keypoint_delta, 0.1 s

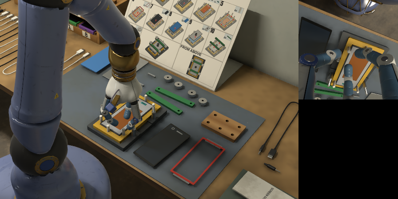R -50 787 831, -2 100 -2, -68 0 74, 30, tips 0 -24 147, 20 11 146, -19 11 146. Base. Camera 865, 1 65 76, 100 -2 0

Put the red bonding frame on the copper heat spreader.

R512480496523500477478500522t500483500i515509500m484509500 B500500500
